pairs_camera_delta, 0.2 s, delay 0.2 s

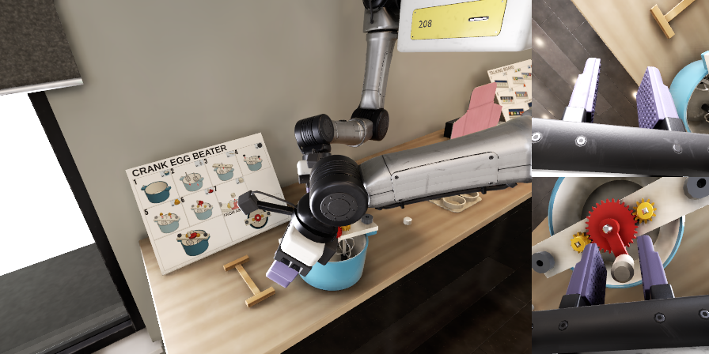R 132 62 704, 9 100 -4, -99 9 7, 33. L 29 146 486, -38 75 55, 32 -45 83, 38. Base. Camera 555, -11 -89 -44

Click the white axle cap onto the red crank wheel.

R: position x=+13 y=-43 z=-12 rotation rx=-0.3 ry=-2.3 rz=-1.1 grip=+9 | L: position x=+0 y=+0 z=+0 | base forward=+0 left=+0 turn_left=+0.0
